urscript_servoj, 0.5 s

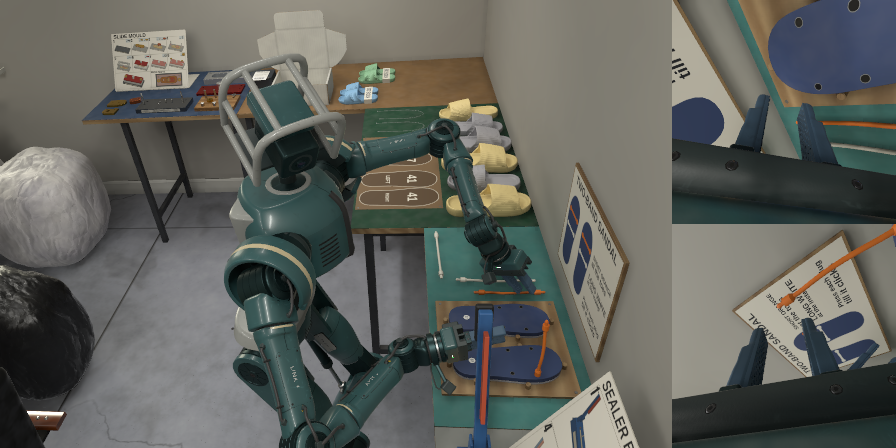R joints 32 45 -69 118 -61 -50 35, 506 -103 175, 93 31 18, 3 41 -91, 36. L joints 96 31 -113 101 55 -63 -32, 563 127 106, 56 4 -83, -75 44 -49, 30. Torso joints 404. Base. Camera 461 -937 1088, -27 76 -60, 96 27 -9
servoj([0.5628, 0.7924, -1.2116, 2.0626, -1.0581, -0.8643, 0.6125]) # right
rq_move(171) # right
servoj([1.6792, 0.5439, -1.9699, 1.7625, 0.9568, -1.1057, -0.5582]) # left
rq_move(185) # left
set_torso([0.404])
set_base([0.000, 0.000, 0.0000])

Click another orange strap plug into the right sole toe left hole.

servoj([0.5031, 0.5879, -1.1245, 1.7999, -1.4524, -0.9001, 1.5908]) # right
servoj([1.6680, 0.6793, -2.1874, 1.8586, 0.4896, -1.0592, -0.9442]) # left
